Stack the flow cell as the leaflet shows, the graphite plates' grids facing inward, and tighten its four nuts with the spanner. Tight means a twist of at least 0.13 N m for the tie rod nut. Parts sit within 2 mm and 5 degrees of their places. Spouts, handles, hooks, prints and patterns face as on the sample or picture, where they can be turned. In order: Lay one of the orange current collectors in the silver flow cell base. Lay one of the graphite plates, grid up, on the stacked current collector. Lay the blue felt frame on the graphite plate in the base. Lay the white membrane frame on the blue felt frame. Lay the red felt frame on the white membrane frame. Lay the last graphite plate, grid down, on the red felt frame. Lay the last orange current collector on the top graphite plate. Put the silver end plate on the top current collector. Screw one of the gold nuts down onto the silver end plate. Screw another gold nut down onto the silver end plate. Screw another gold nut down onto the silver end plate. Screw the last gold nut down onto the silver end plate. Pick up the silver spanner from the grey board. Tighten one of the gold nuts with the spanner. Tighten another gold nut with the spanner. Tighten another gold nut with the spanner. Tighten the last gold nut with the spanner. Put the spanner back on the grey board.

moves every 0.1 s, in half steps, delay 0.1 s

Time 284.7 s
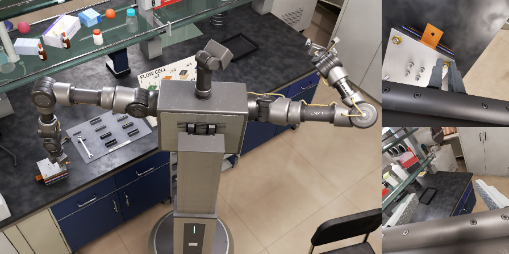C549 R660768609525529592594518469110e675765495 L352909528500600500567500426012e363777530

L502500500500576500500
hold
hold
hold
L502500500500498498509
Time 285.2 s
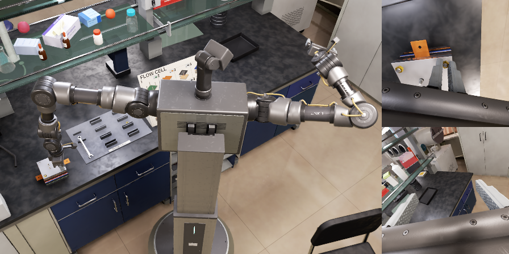C549 R660768609525529592594518469110e675765495 L352909528499600500519500402012e363777531

L502500500500490498500
L500500500500456500500
L498500500500416500500
L498500500500390500500
L500500500500384500500
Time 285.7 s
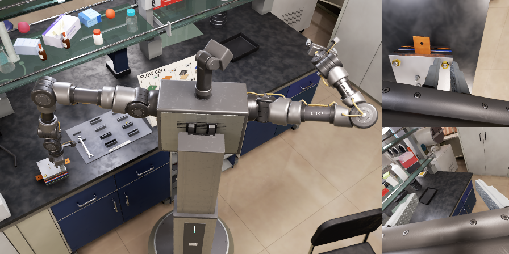C549 R660768609525529592594518469110e675765495 L352909528500600500544500410021e363777531

L500500498500386500500
L500498500500384500500
L500498500500384500500
L500500500500384500500
L500500500500384500500e500500490
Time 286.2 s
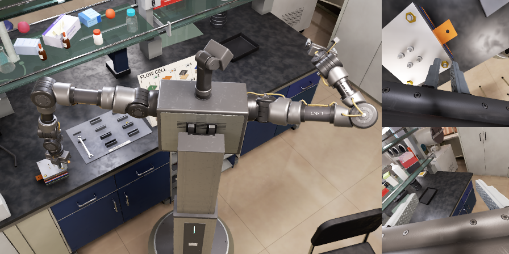C549 R660768609525529592594518469110e675765495 L352909528500600500599500485021e363777530

L500500500500384500500
L500500500500384500500
L500500500498386500500
L500500500500386500500
L500500502500384500500
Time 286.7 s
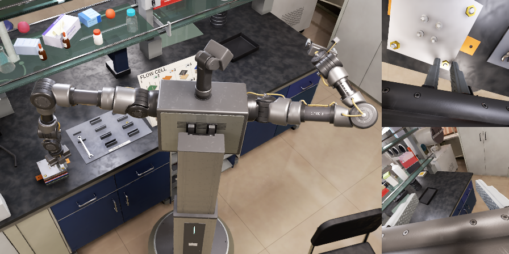C549 R660768609525529592594518469110e674765495 L352909528500600500569500572021e363777528

L500500500500384500500
L500500500500384500500
L500498498500384500500e501498484
L500498500500384500500
L500500502500384500500
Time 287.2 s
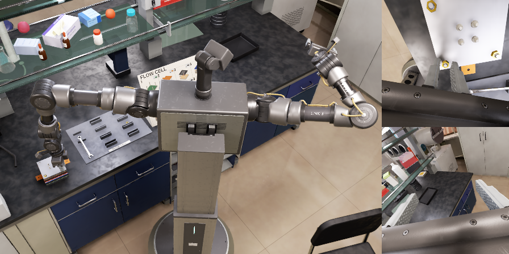C549 R660768609525529592594518469110e674765495 L352909528500600500479500598021e363777526

L500500500500384498500
L500500500500384498500
L500500500500384500500
L500500500500384500500
L500500498500384500500
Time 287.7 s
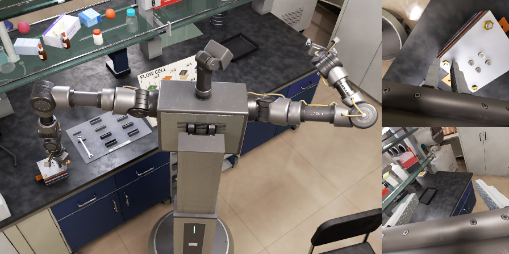C549 R660768609525529592594518469110e674765495 L352909529500600500408500539021e363777524

L500500500500384500500
L500500500500388500497
L500500502500404500500
L500500500500426498496
L500500500500456498497
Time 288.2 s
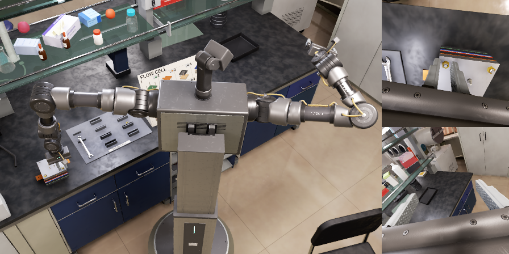C549 R660768609525529592594518469110e674765495 L352909528500600500414500449017e363778523

L500500498500488500500
L500500500500540500497
L500500500500588500500
L502500500500616500497
L502500500500620500500
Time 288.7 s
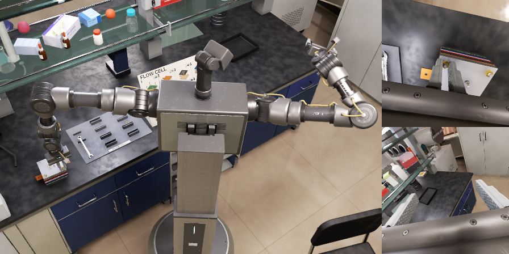C549 R660768609525529592594518469110e674765495 L352909528500600500410500456012e363778523

L502500500500620500500e500498500
L502500500500622500500
L502500500500622500500
L502500500500620500500
L502500500500620500500
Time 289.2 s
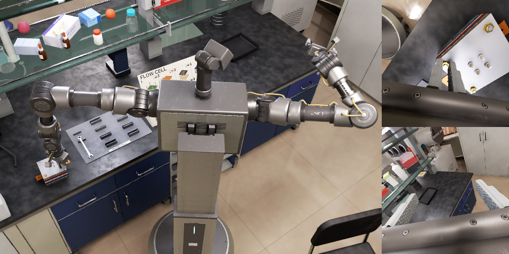C549 R660768609525529593594518469110e675765495 L352909528500600500415500553011e363778524

L502500500500620500500
L502500500500620500500
L502500500500622500500
L502500500500622500500
L502500500500620500500
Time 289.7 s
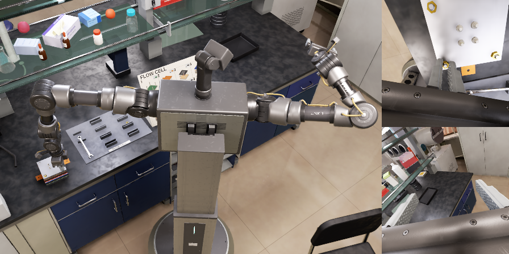C549 R660768609525529592594518469110e675765495 L352909528500600500499500600011e363777527

L502500500500620500500
L502500500500622500500
L502500500500620500500
L502500500500622500500
L502500500500622500500
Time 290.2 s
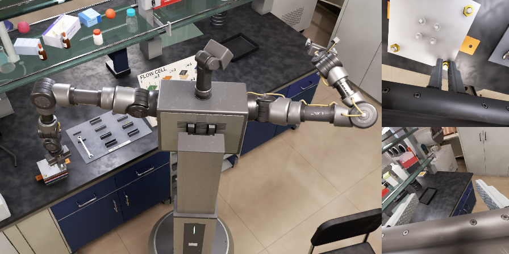C549 R660768609525529592594518469110e675765495 L352909528499600500584500554011e363777529

L502500500500620500500
L502500500500620500500
L502500500500620500500e500502500
L502500500500620500500
L502500500500620500500
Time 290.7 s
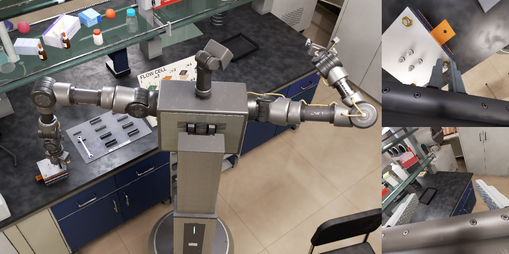C549 R660768609525529592594518469110e675765495 L352909528500600500590501457011e363778530

L502500500498620500500
L502500500498614500500
L502500500500576500500
L502500500500534498500
hold
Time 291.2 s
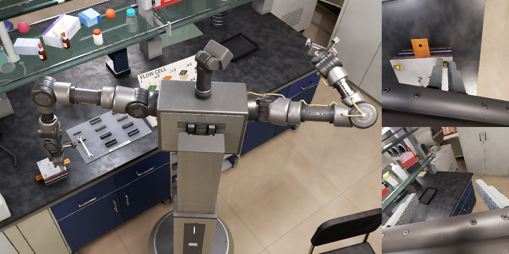C549 R660768609525529592594518469110e674765495 L352910528499600500521500402011e363778531

hold
L502500500500498500509
L502500500500490500500
L502500500500450500500
L498500500500408500500
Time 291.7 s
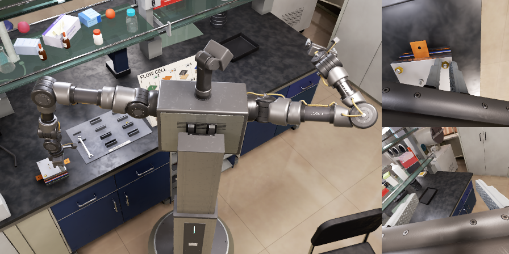C549 R660768609525529592594518469110e674765495 L352910528500600500520500402020e363778531

L498500500500382500500
L498500500500376500500
L500500500500374500500
L500500500500374500500
L500500500500376500500
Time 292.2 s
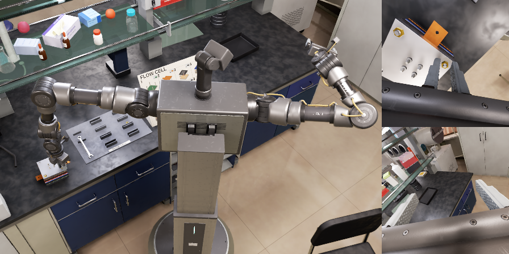C549 R660768609525529592594518469110e674765495 L352910528500600500589500455020e363778530

L500498500500376500500e500500488
L500500500500376500500
L500500500500374500500
L500500500500374500500
L500498500500374500500
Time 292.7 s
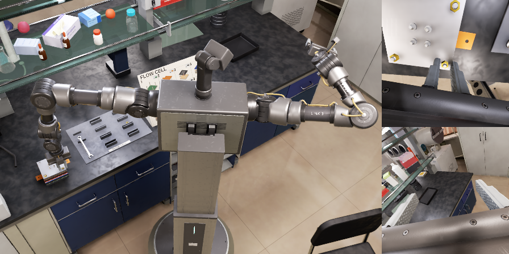C549 R660768609525529593594518469110e675765495 L352910528500600500584500554020e363778528

L500500502500376500500
L500500498498374500500
L500500500500374500500
L500500500500374500500
L500500500500374500500e501498484
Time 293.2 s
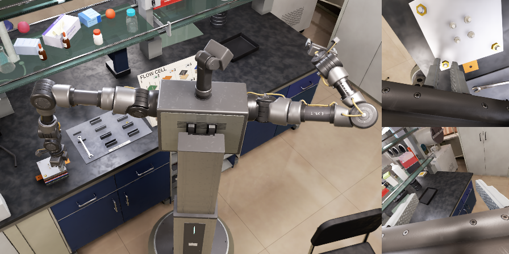C549 R660768609525529592594518469110e675765495 L352910528500600500495500600020e363778527

L500500500500376500500
L500500500500374500500
L500500500500374498500
L500498500500376498500
L500498500500376500500
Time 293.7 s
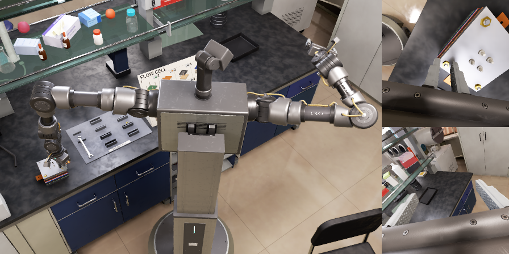C549 R660768609525529592594518469110e675765495 L352910528500600500411500545020e363778524

L500500500500376500500
L500500500500378500497
L500500500500398500496
L500500500500424500500
L500500500500456500497
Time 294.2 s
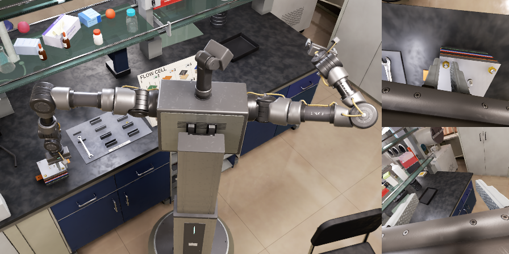C549 R660768609525529592594518469110e675765495 L352910529500600500414500450017e363778523

hold
L500500500500496500497
L500500500500508500500
L502500502500544500500
L502500500500584500500
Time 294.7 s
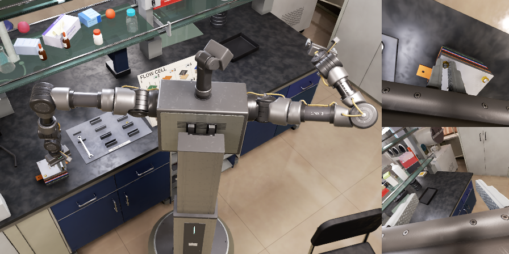C549 R660768609525529592594518469110e675765495 L352910528500600500424500435012e363778523

L502500500500608500500
L502500500500616500500
L502500502500618500500
L502500502500618500500
L502500502500616500500e500500500
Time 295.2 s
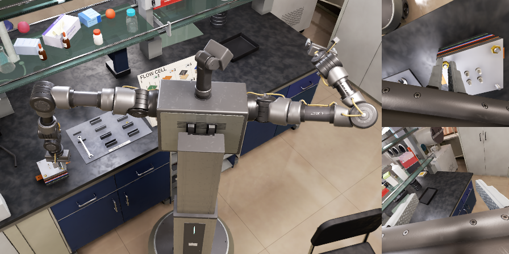C549 R660768609525529592594518469110e675765495 L352910528500600500401500512012e363778525

L502500502500616500500
L502500500500614500500
L502500500500616500500
L502500500500616500500
L502500500500616500500
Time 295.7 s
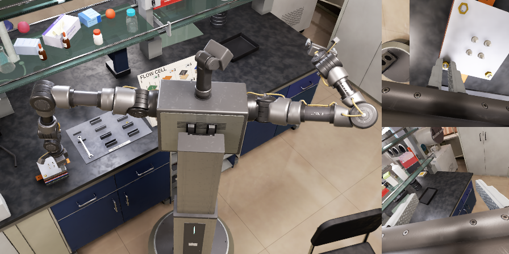C549 R660768609525529592594518469110e675765495 L352910528500600500453500588012e363778526

L502500500500616500500
L502500500500616500500
L502500500500616500500
L502500500500616500500
L502500500500616500500
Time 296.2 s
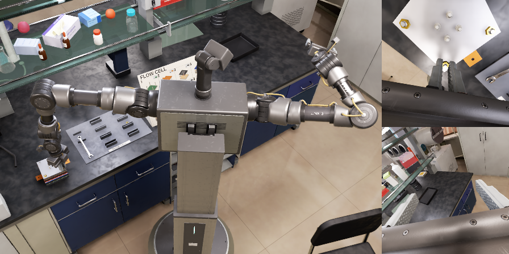C549 R660768609525529592594518469110e675765495 L352910528500600500547500588012e363778528

L502500500500616500500
L502500500500616500500
L502500500500614500496
L500500502500616500509
L500500502500610500500
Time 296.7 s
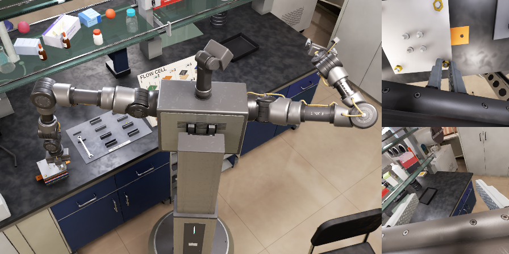C549 R660768609525529592594518469110e675765495 L352910528500600500599500512014e363778530

L502500502500574500500
L502500500500532500500
hold
hold
hold
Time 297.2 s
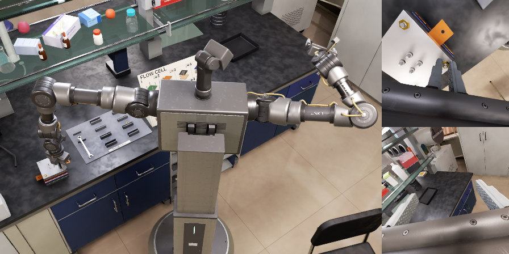C549 R660768609525529592594518469110e675765495 L352910528500600500592500460013e363778531

hold
L502480500500490500510e502480491
L505462505500482500508e505460487
L525458532500476500500
L547474560500476500500
L566494587500476498500
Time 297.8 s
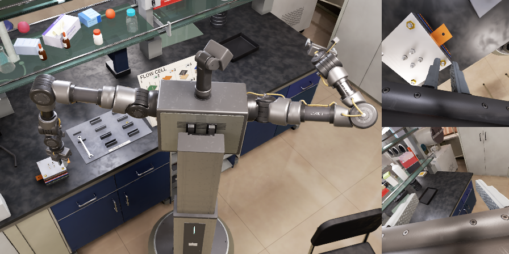C549 R660768609525529592594518469110e675765496 L355904532500600500596500471021e364773529

L570506596500478498500
L573512599500478500500
L575512599500476500500
L575510597500476500500
L577510597500476500500
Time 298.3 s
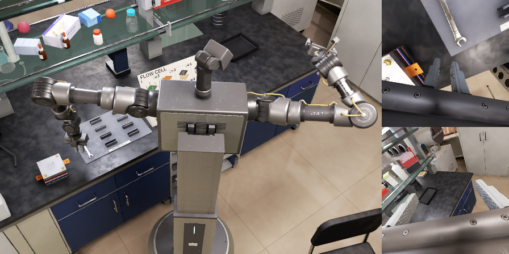C549 R660768609525529592594518469110e674765495 L372905555500600500600500490021e363777531

L575510597500478500500
L575512597500478500500
L573512599500478500500
L575512597500476500500
L574512595500476500500
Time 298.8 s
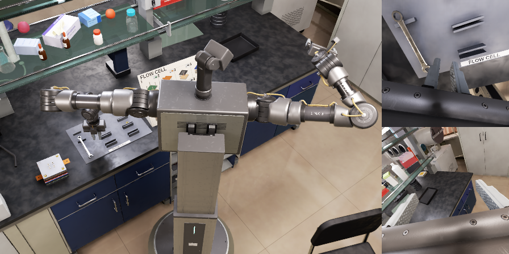C549 R660768609525529592594518469110e675765495 L390908579500600500600500509021e363796538

L577512597500476500500
L575510599498478500500
L575510597498478500500e549576592
L575512599500476500500e556554603
L574512595500478500500e556530605
